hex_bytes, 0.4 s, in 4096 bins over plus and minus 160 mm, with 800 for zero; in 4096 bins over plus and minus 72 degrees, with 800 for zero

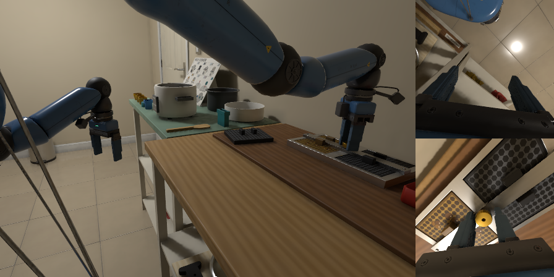R 394 234 647, 0 100 0, -8 0 -100, 37. L -347 331 800, 0 100 0, -85 0 52, 94. Base. Camera 1150, 0 32 95, 100 -1 0

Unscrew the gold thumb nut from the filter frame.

7F47FD7FB80880B8EF9C0800800800800800800000800800800
